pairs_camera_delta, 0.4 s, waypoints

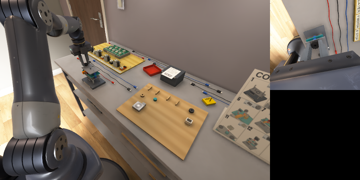R -315 -172 781, 1 74 67, 72 -47 51, 23. Base. Camera 522, 0 -74 -67

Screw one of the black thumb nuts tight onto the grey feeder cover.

position x=+0 y=+1 z=+1 rotation rx=-0.1 ry=+34.7 rz=+32.0 grip=-9 | base forward=+0 left=+0 turn_left=+0.0
